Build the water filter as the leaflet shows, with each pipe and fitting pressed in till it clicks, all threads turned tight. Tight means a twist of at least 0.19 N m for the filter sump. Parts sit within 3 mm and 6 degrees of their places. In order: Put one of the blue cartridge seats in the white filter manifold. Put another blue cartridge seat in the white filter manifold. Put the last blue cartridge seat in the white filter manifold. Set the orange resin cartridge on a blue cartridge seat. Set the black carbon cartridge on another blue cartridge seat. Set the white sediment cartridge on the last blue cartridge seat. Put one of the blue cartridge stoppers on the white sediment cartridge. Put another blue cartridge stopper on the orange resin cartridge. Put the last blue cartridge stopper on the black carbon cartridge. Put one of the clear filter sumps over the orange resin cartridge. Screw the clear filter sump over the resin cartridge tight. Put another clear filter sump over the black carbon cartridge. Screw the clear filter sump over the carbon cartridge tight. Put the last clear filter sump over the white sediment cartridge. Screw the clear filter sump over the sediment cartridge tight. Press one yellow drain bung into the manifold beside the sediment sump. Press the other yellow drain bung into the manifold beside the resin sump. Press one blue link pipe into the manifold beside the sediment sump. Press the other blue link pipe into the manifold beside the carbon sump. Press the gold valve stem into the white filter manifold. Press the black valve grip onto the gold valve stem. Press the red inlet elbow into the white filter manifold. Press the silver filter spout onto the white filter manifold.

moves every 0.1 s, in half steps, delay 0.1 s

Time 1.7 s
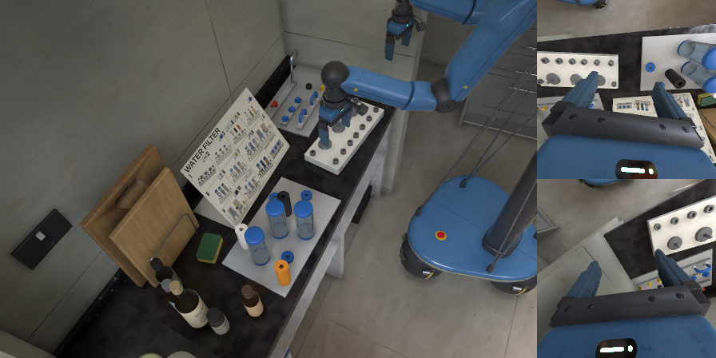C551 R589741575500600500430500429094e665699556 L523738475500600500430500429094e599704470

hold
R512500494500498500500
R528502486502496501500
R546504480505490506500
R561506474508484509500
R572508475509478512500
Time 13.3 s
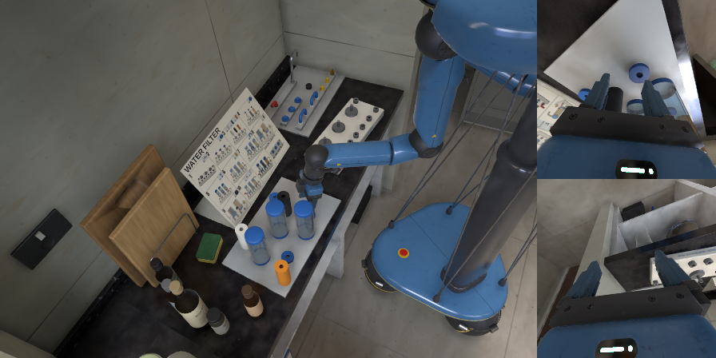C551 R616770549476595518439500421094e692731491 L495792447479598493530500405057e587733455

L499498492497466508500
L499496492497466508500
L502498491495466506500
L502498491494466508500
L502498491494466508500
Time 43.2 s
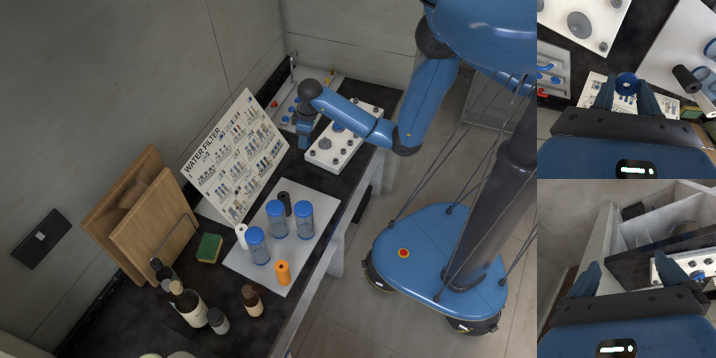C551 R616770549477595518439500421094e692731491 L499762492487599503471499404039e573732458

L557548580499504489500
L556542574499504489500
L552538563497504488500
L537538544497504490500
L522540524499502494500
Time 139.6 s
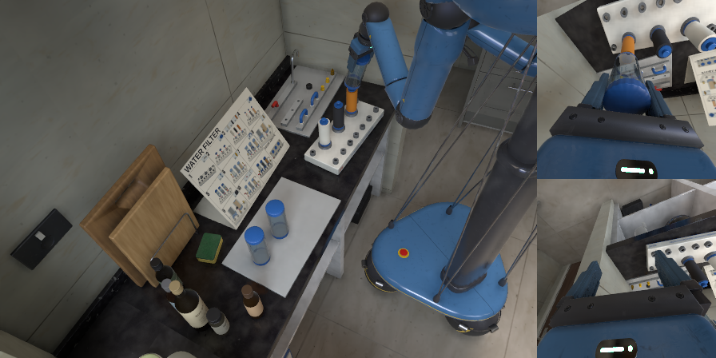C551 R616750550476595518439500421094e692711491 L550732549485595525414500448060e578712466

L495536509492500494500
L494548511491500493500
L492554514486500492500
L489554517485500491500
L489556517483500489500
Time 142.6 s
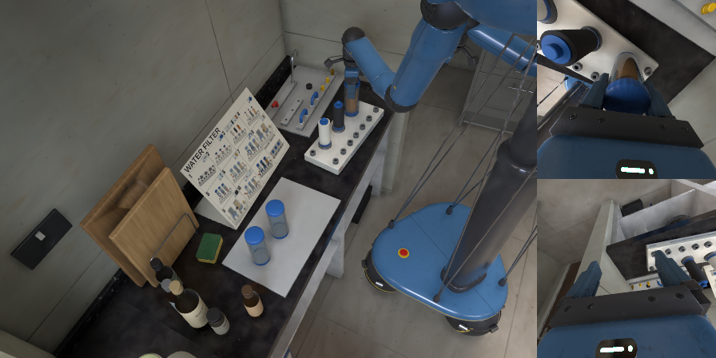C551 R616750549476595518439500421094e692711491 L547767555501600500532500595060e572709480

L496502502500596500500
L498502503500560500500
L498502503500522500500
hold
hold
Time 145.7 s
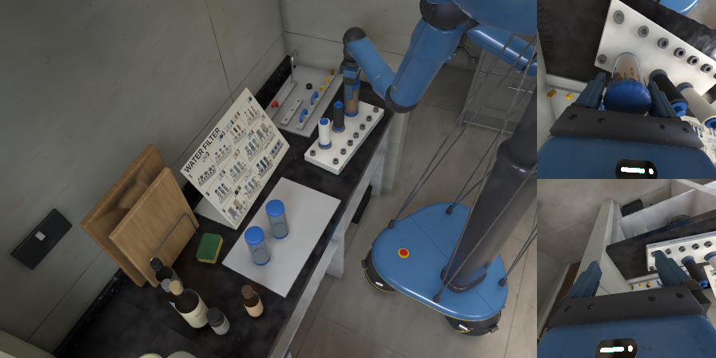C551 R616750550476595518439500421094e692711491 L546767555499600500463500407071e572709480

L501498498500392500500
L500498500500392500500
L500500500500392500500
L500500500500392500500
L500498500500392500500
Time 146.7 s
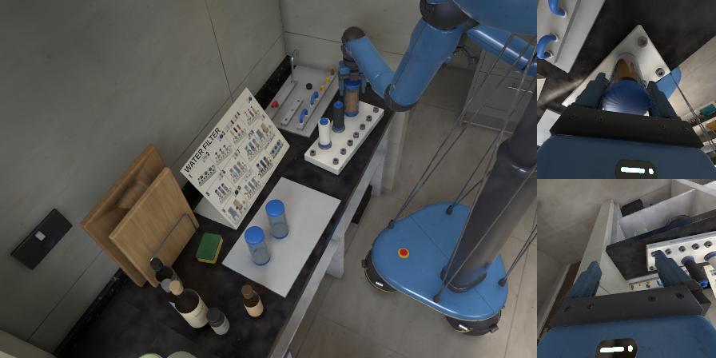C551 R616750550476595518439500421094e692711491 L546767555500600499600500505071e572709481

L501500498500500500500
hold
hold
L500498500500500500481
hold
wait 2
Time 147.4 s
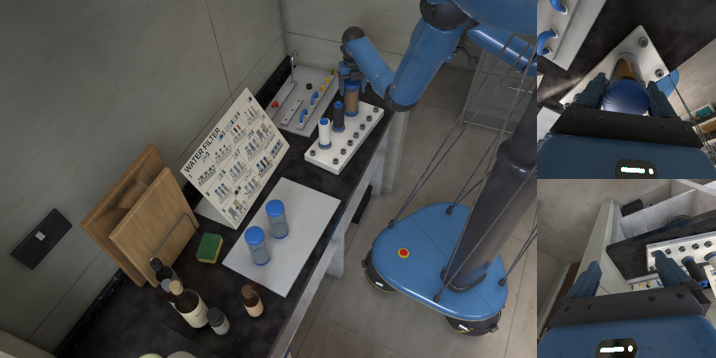C551 R616750550476595518439500421094e692711491 L546767555500600499600500507071e572709480

hold
L502500501
L502500501502508501500
L502500501502546501500
L502500501500586500500
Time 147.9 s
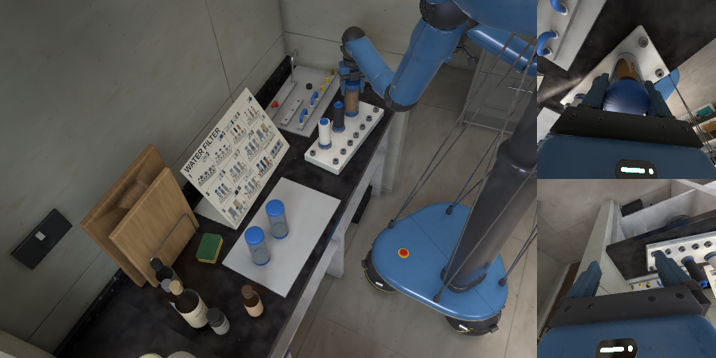C551 R616750549476595518439500421094e692711491 L546767555500600499600500505060e572709480

L500500500500604500500
L500500500500608500500
L500500500500608500500
L502500501500608500500
L502500501500608500500
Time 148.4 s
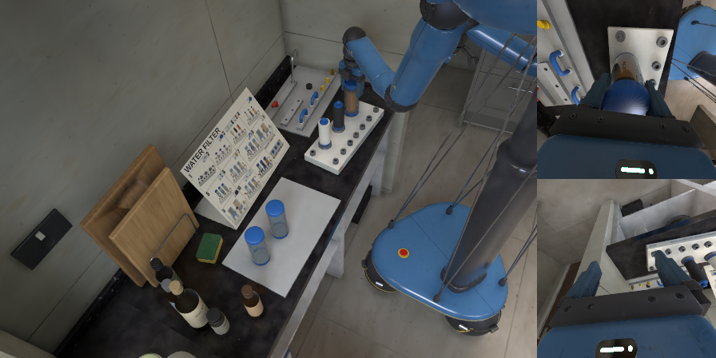C551 R616750550476595518439500421094e692711491 L546767555499600499563500423060e572709480

L500500503500608500500
L500500503500608500500
L500500503500608500500
L500500503500608500500
L500500503500608500500
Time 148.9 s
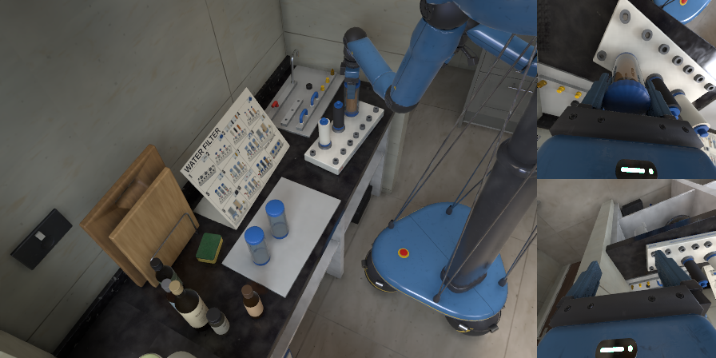C551 R616750549476595518439500421094e692711491 L546767555499600500466499406060e572709480

L500500503500608500500
L500500503500608500500
L500500503500608500500
L500500503500608500500
L500500503500608500500
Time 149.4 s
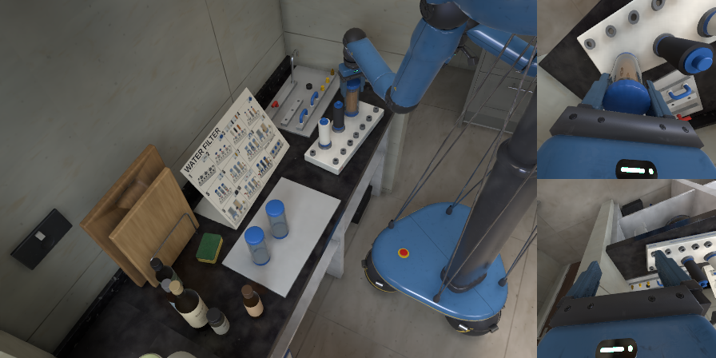C551 R616750549476595518439500421094e692711491 L546767555499600501402499480060e572709479

L500500503500608500500
L503500502500608500500
L503500502500608500500
L502500501500610500500
L502500501500608500500
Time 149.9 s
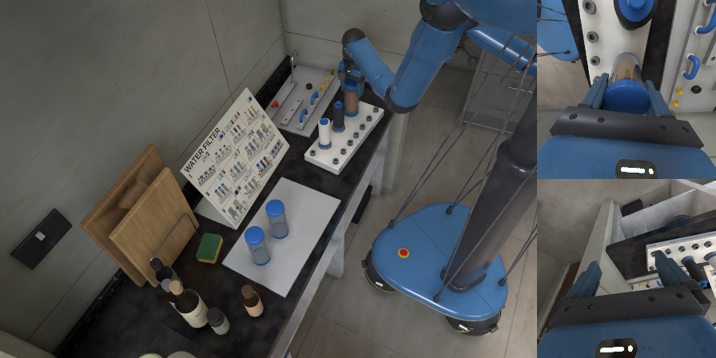C551 R616750549477595518439500421094e692711491 L546767555501600501433500574060e572709479

L502500501500608500500
L502500501500608500500
L502500501500608500500
L502500501500608500500
L502500501500608500500
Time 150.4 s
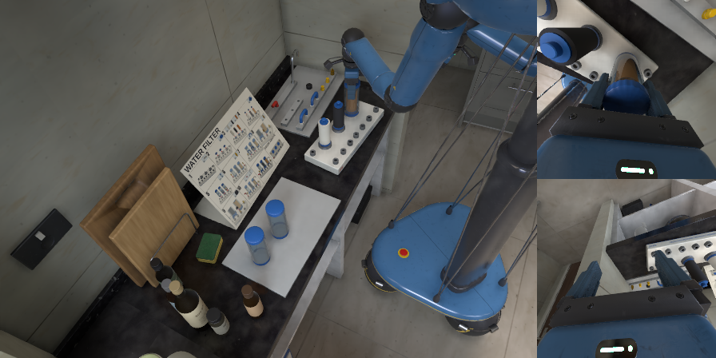C551 R616750549476595518439500421094e692711491 L546767555501600500529500596060e572709480

L502500501500600500500
L502500501500562500500
L502500501500522500500
hold
hold
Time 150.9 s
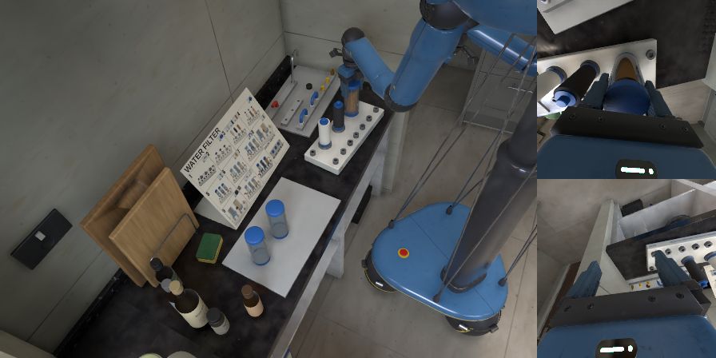C551 R616750549476595518439500421094e692711491 L546767555501600499583500556060e572709480

L502500501500500500511
hold
hold
hold
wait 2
L500498500500490500500
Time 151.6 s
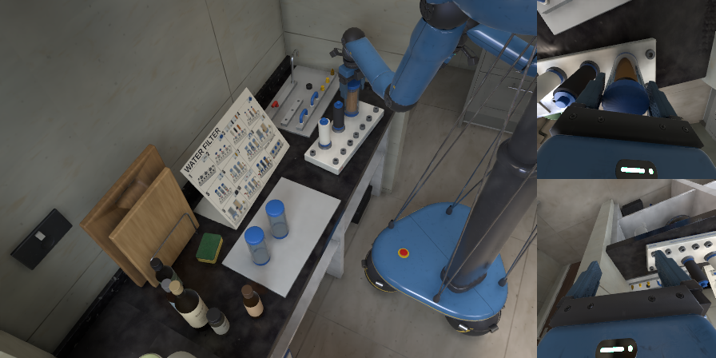C551 R616750550476595518439500421094e692711491 L547767555501600499584500555071e572709480

L500498500500452500500
L498500499500414500500
L498500499500396500500
L500500500500392500500
L502500501500392500500
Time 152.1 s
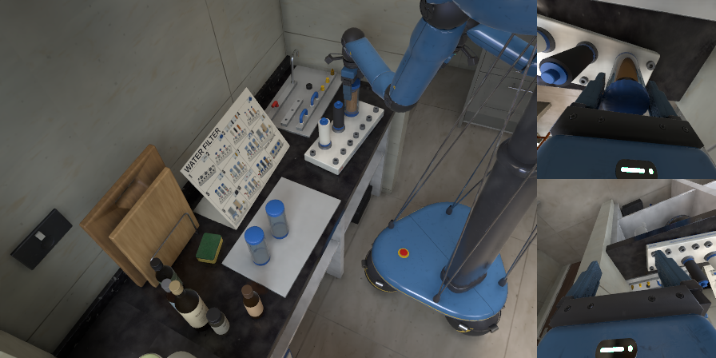C551 R616750550476595518439500421094e692711491 L546767555501600500542500591071e572709480

L500500500500392500500
L500500500500392500500
L500500500500392500500
L501500498500394500500
L501500498500392500500
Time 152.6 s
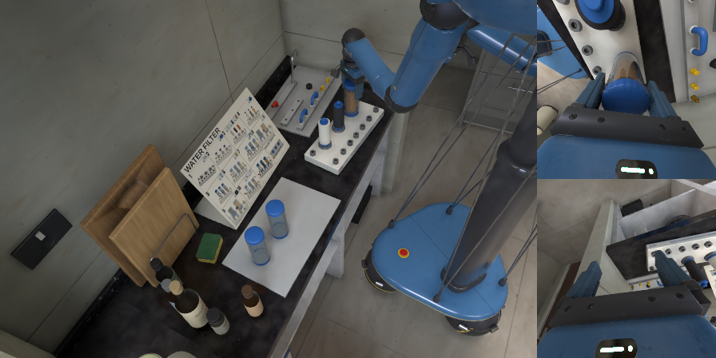C551 R616750550476595518439500421094e692711491 L546767556501600501444499583071e572709479

L500500500500392500500
L500498500498392499500
L500498500498392499500
L498500499500392500500
L498500499500392500500
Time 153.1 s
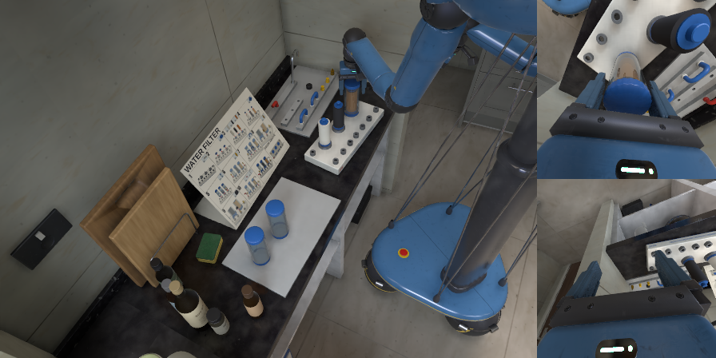C551 R616750550476595518439500421094e692711491 L546767556500600501400500495071e572709479

L501500498500392500500
L500500500500392500500
L500500500500392500500
L500498500500392500500
L500498500500392500500
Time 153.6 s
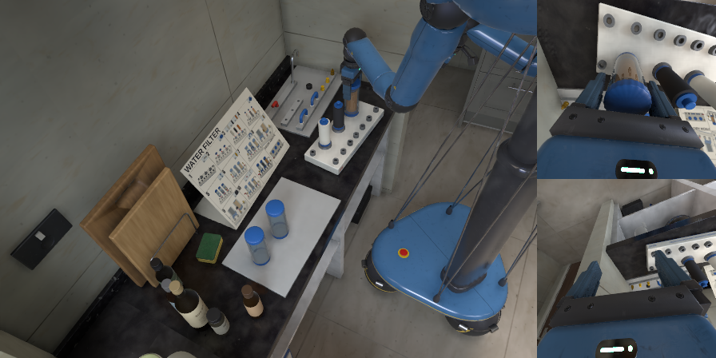C551 R616750550476595518439500421094e692711491 L546767556499600500453499412071e572709480

L500500500500394500500
L500500500500392500500
L500498500500392500500
L500498500502392501500
L500500500502392501500
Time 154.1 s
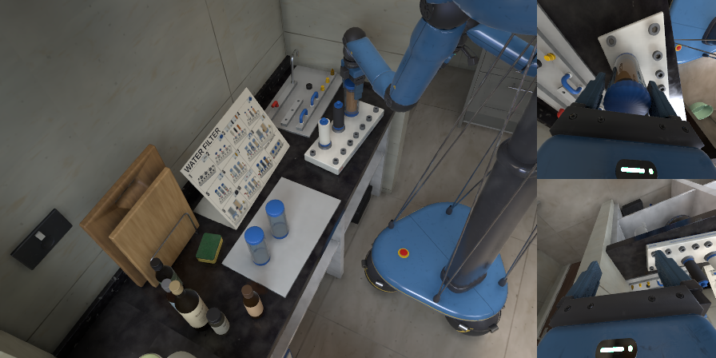C551 R616750550476595518439500421094e692711491 L546767555499600499551499414071e572709480

L501500498500392500500
L500500500500392500500
L500500500500400500500
L500498500500438500500
hold
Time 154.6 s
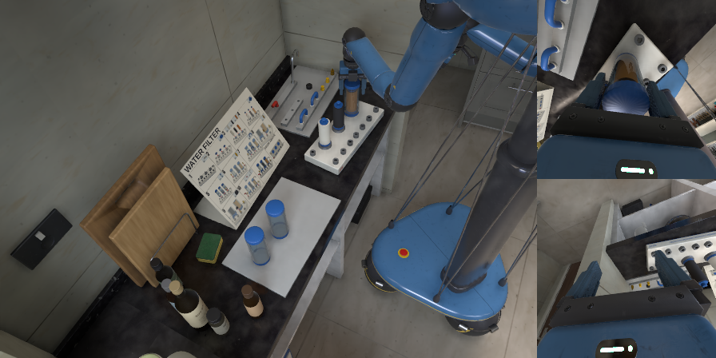C551 R616750550476595518439500421094e692711491 L546768555500600499600500498071e572709480

hold
L500500500500500500500
hold
L500500500500500500481
hold
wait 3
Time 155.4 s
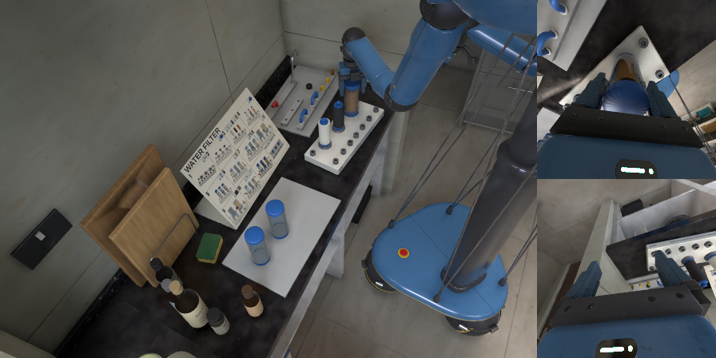C551 R616750550476595518439500421094e692711491 L546767555500600499600500507067e572709480

hold
L501500498500508500500
L501500498500546500500
L501500498500586500500
L501500498500604500500
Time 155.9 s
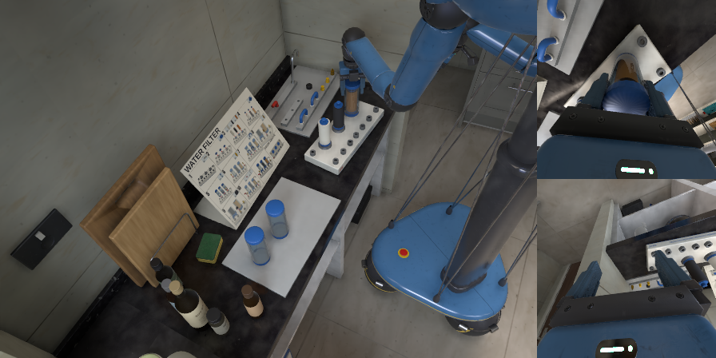C551 R616750550476595518439500421094e692711491 L546767555500600499600500492061e572709480

L500500500500608500500
L500500500500608500500
L500500500500608500500
L500500500500608500500
L500500500500608500500
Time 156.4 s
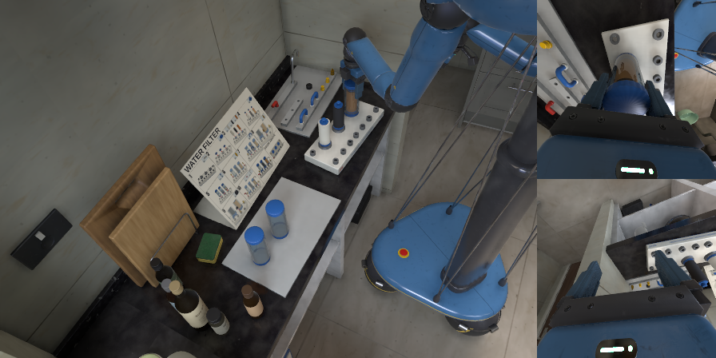C551 R616750549476595518439500421094e692711491 L547768555499600499546500411061e572709480

L499500502500608500500
L499500502500608500500
L499500502500608500500
L499500502500608500500
L500500503500608500500
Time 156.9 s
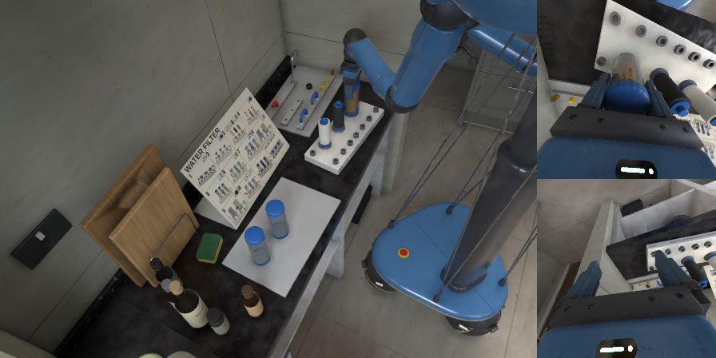C551 R616750549476595518439500421094e692711491 L546768555499600500448500415061e573709479

L500500503500608500500
L500500503500608500500
L500500503500608500500
L500500503500608500500
L502500504500608500500
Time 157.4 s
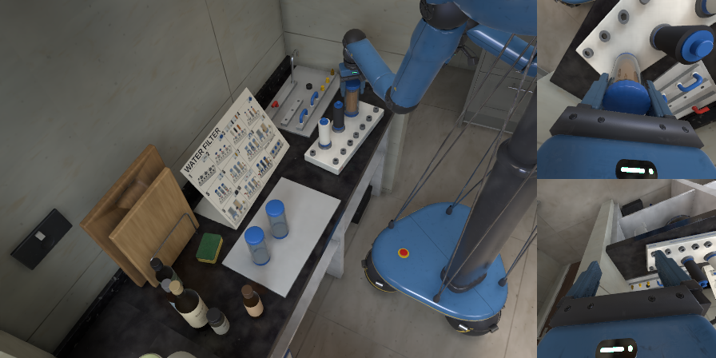C551 R616750549476595518439500421094e692711491 L546768555500600501400500501061e572709479

L502500504500608500500
L502500504500608500500
L503500502500608500500
L503500502500608500500
L503500502500608500500
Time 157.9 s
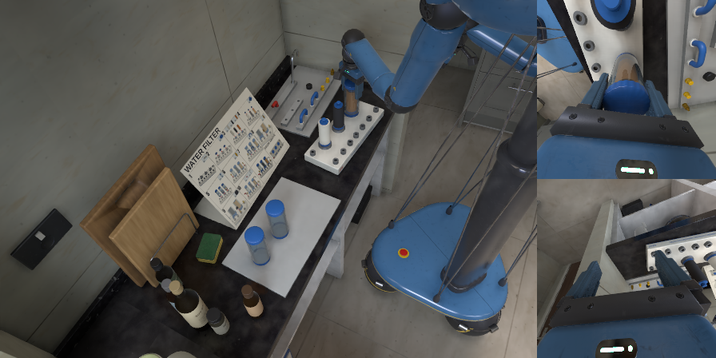C551 R616750549477595518439500421094e692711491 L546768555501600501449500586061e572709479

L503500502500608500500
L503500502500610500500
L504500501500610500500
L504500501500608500500
L503500500500600500500
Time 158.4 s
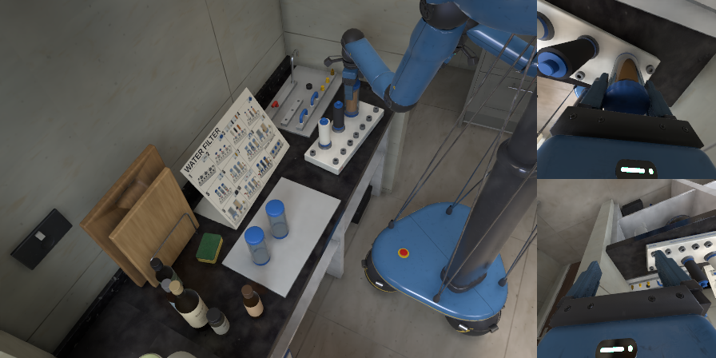C551 R616750549477595518439500421094e692711491 L546768555501600499548500588061e572709480

L503500500500562500500
L503500500500522500500
hold
hold
L503500500500500500510
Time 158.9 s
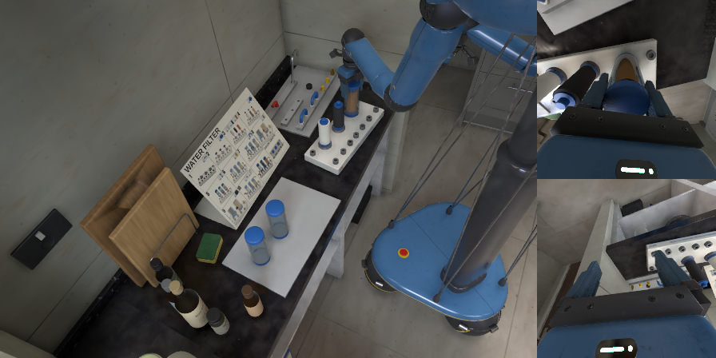C551 R616750550476595518439500421094e692711491 L546768555501600499583500555061e572709480

hold
hold
hold
L500500500500490500500
L500500500500452500500
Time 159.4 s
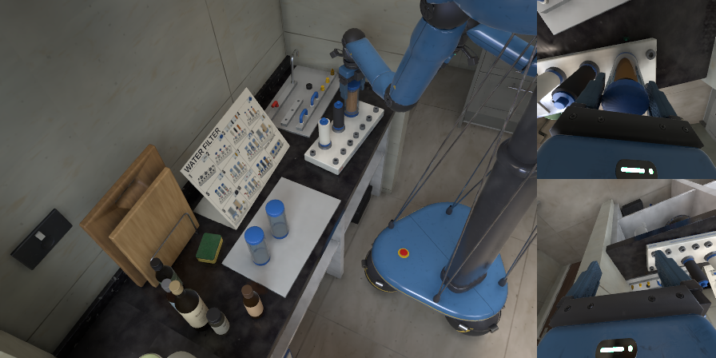C551 R616750550476595518439500421094e692711491 L547768555501600499583500556071e572709480

L500498500500414500500
L500498500500396500500
L500500500500392500500
L500500500500392500500
L500500500500392500500
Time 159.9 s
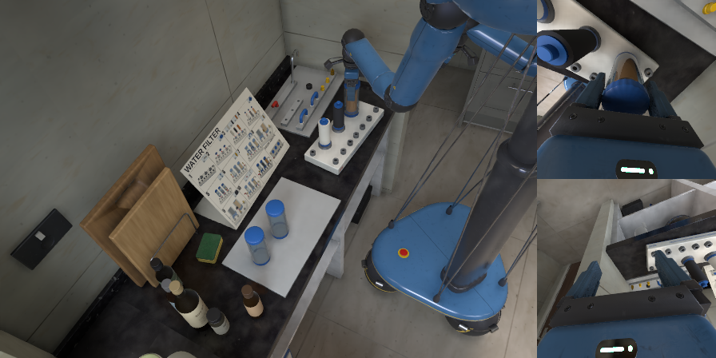C551 R616750550476595518439500421094e692711491 L547768555501600500523500597071e572709480

L500500500500392500500
L500500500500392500500
L500498500500394500500
L500498500500392500500
L500500500500392500500
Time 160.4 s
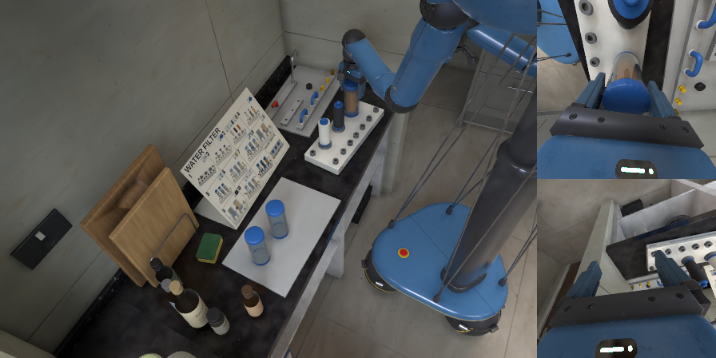C551 R616750550476595518439500421094e692711491 L546768556500600501422500562071e572709479

L500500500500392500500
L501500498500392500500
L500500500500392500500
L498500499500392500500
L498500499500392500500
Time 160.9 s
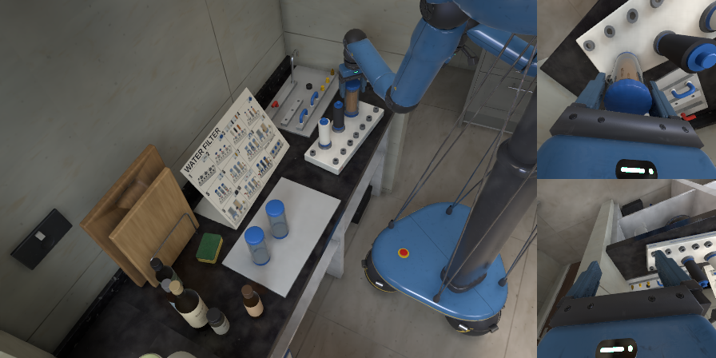C551 R616750550476595518439500421094e692711491 L546768556499600501406499465071e573709479

L500500500501392498500
L500498500501392498500
L500498500500392500500
L500500500500394500500
L501500498500392500500
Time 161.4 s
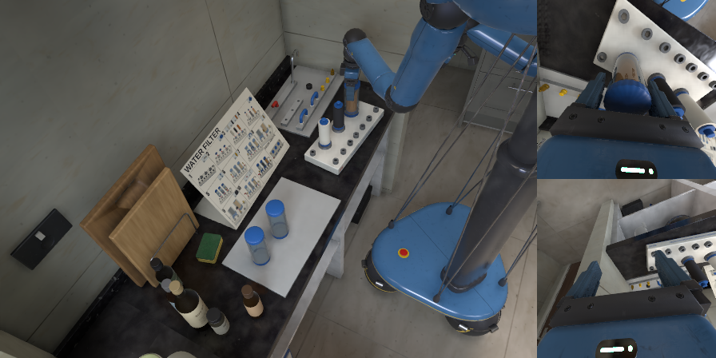C551 R616750550476595518439500421094e692711491 L546768556499600500482500402071e572709480

L501500498500392500500
L500498500500392500500
L500498500500394500500
L500500500501392498500
L500500500501392498500
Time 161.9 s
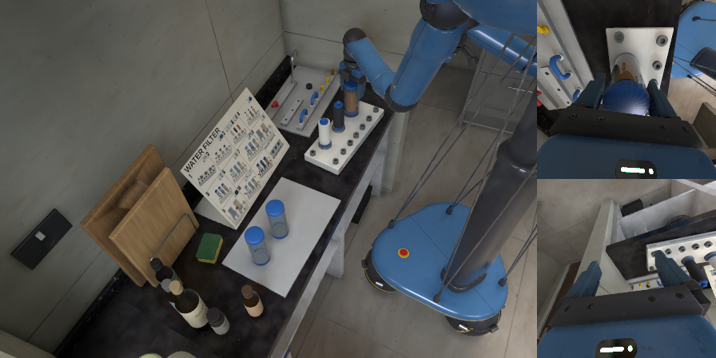C551 R616750550476595518439500421094e692711491 L547768555499600499575500433071e572709480

L500500500500392500500
L500500500500400500500
L500500500500438500500
hold
hold
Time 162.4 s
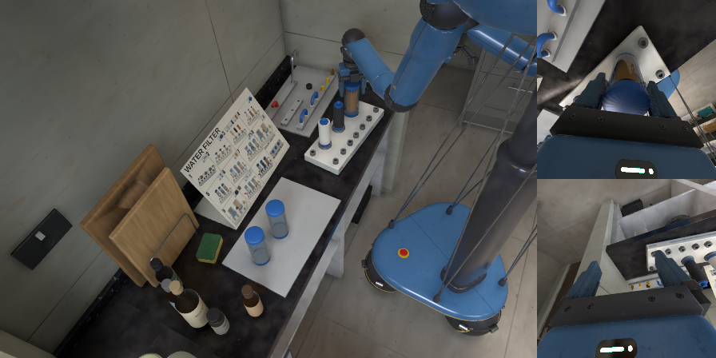C551 R616750550476595518439500421094e692711491 L546768555500600499600500507071e572709480

L500498500500500500500
hold
L500500500500500500481
hold
hold
L501498498
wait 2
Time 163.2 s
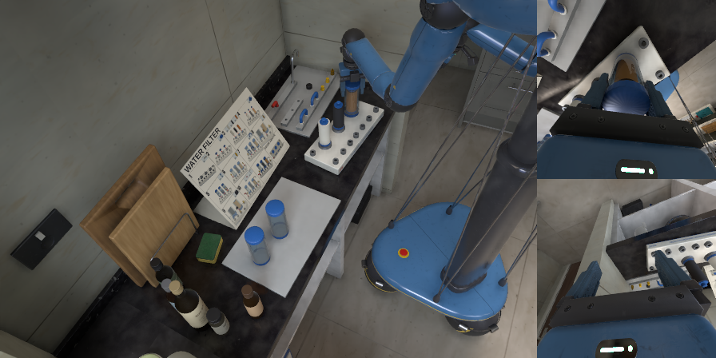C551 R616750550476595518439500421094e692711491 L546768555500600499600500507061e572709480

L501498498500508500500
L501498498500546500500
L501498498500586500500
L500500500500604500500
L500500500500606500500
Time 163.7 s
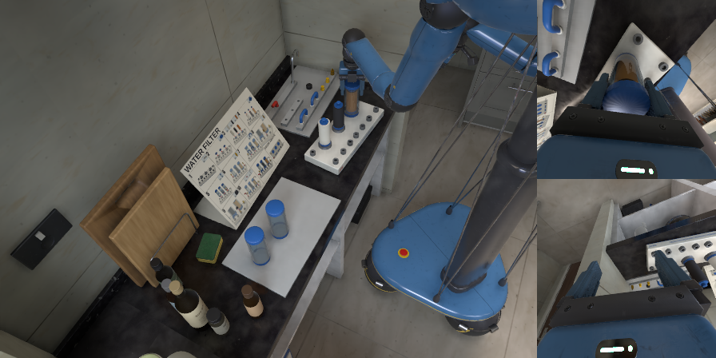C551 R616750550476595518439500421094e692711491 L546768555500600499596500473060e572709480

L500500500500608500500
L500500500500608500500
L500500500500608500500
L500500500500608500500
L499500502500608500500
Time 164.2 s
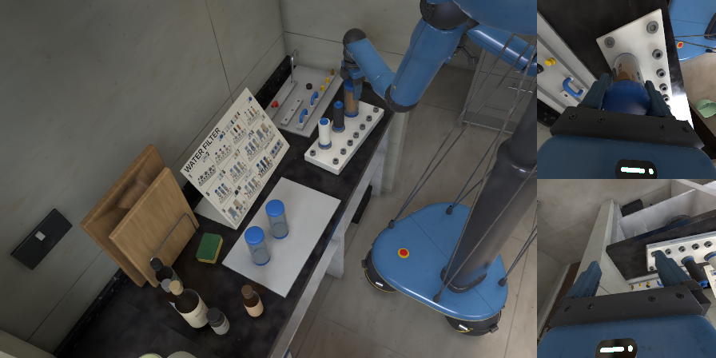C551 R616750549476595518439500421094e692711491 L547768555499600499527499404060e572709480

L499500502500606500500
L499500502500608500500
L500500503500608500500
L500500503500606500500
L500500503500606500500
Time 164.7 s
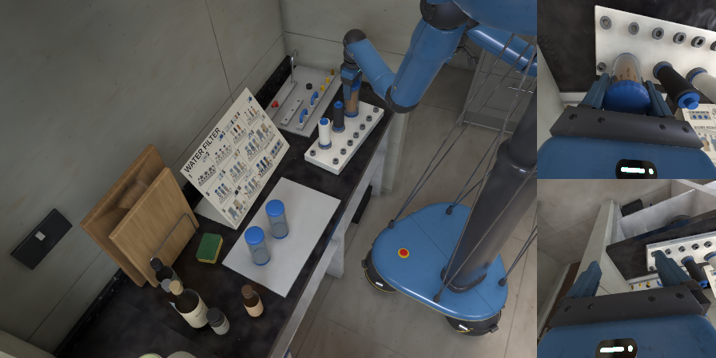C551 R616750549476595518439500421094e692711491 L546769555499600500439499420060e572709479

L500500503500608500500
L500500503500608500500
L502500504500608500500
L502500504500608500500
L502500504500606500500
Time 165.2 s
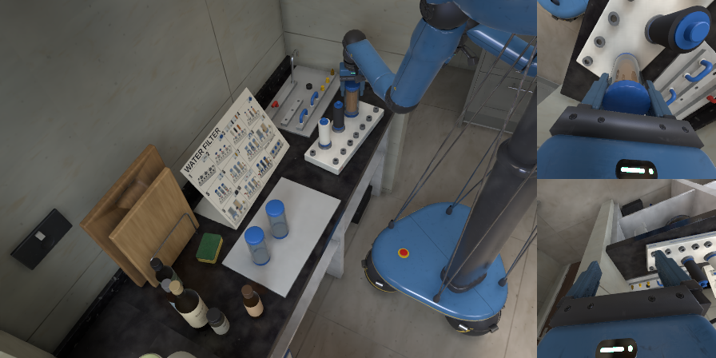C551 R616750549476595518439500421094e692711491 L546769555499600501401499510060e572709479

L503500502500602500500
L503498502500580500500
L503498502500552500500
L503498502500526500500
L502498501500510500500
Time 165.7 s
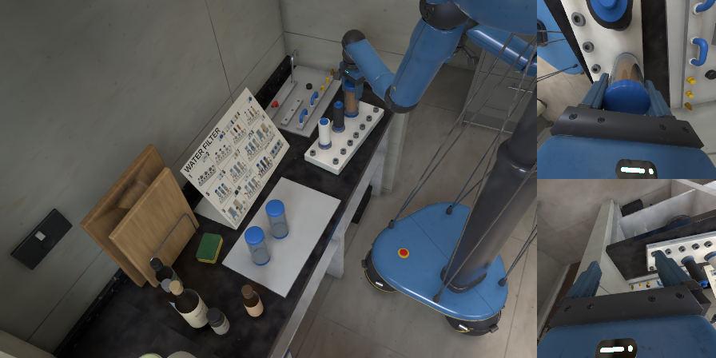C551 R616750550477595518439500421094e692711491 L546769555501600501446500584060e572709479

hold
L502498501500502500490
L502498501500504500500
L502498501500514500500
L502498501500522500500
L502498501500520500500
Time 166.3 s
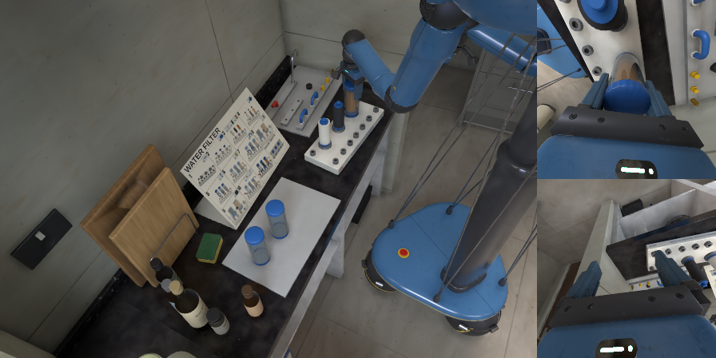C551 R616750550476595518439500421094e692711491 L546769555501600500452500588060e572709479

hold
hold
hold
hold
L502498501502508501512
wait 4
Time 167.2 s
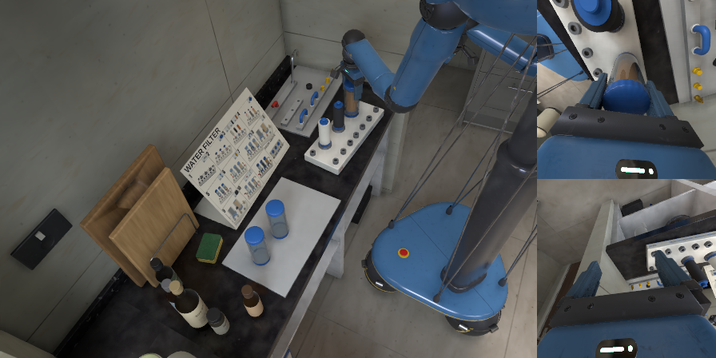C551 R616750550477595518439500421094e692711491 L546769555501600500455500590064e572709480

hold
hold
hold
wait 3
L498500499
hold
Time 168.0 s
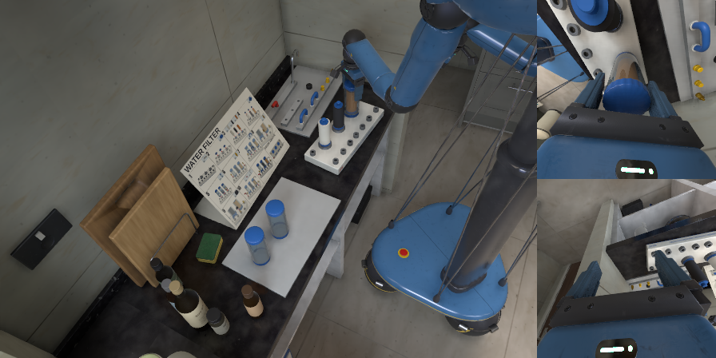C551 R616750550476595518439500421094e692711491 L547769555500600501458499591072e572709479

hold
hold
L500488500
L500474500
L501464498
L501456498
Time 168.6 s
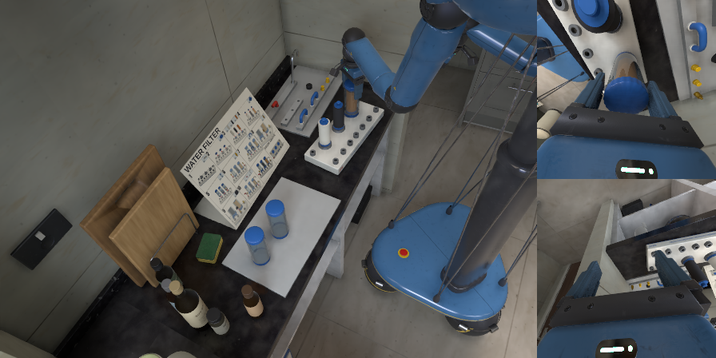C551 R616750550476595518439500421094e692711491 L546767555500600501458499591072e572709479

L500448500
L497444498498498499500
L486450479498492499500
L470462457500484500500
L456478433500476500500
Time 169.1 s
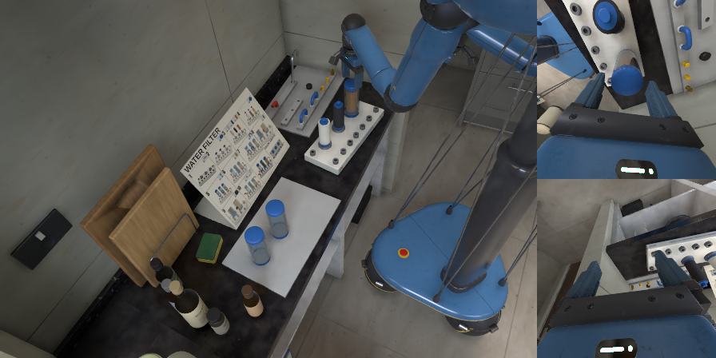C551 R616750550476595518439500421094e692711491 L545752553501600501456500590072e572709479

L447488418500472500506
L445494411500470500500
L447500408498468499500
L449504410497468500500
L446504410499468502500
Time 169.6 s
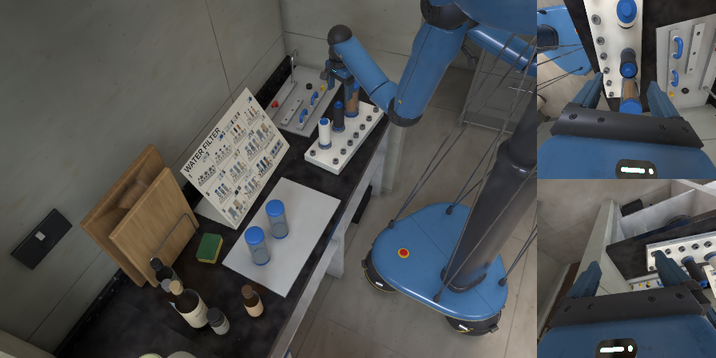C551 R616750549476595518439500421094e692711491 L531749532501600502434500575078e573712467

L446506410499470502500
L447508408497470500500
L448508407497470500500
L447506408499470502500
L446506407499468502500
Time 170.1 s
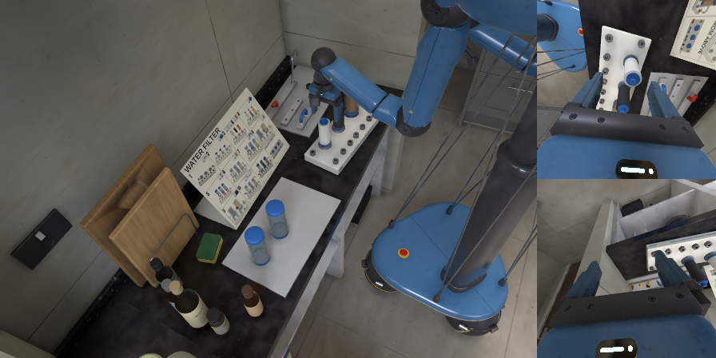C551 R616750550476595518439500421094e692711491 L517751507501600501415500553078e576713458

L446508407499468502500
L447508408499470502500
L447508408497470500500
L444508409497470500500
L444508409499470502500
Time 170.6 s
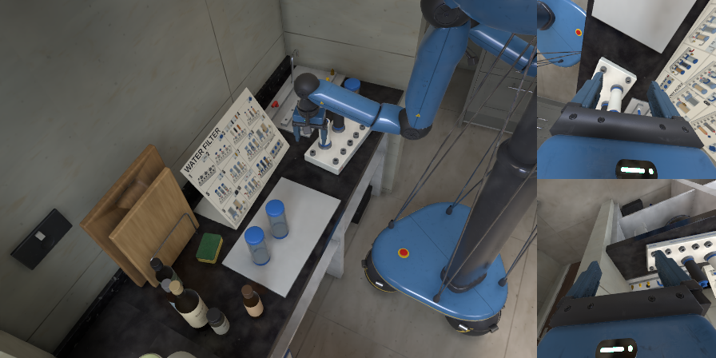C551 R616750550476595518439500421094e692711491 L502752482500600501403500525078e576713456

L446506407499468502500
L446506407497468500500
L446508407497470500500
L446508407497470500500
L446506407499470502500
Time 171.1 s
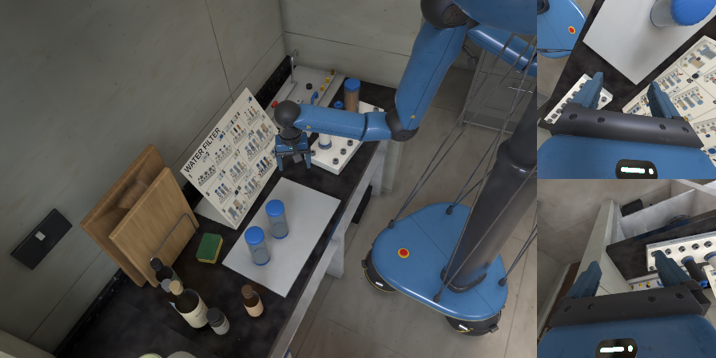C551 R616750550476595518439500421094e692711491 L489754459500600501400500499078e566712455

L447506408499470502500
L451506416497472500500
L455508427497476500500
L466512443500480500500
L476514459500486500500
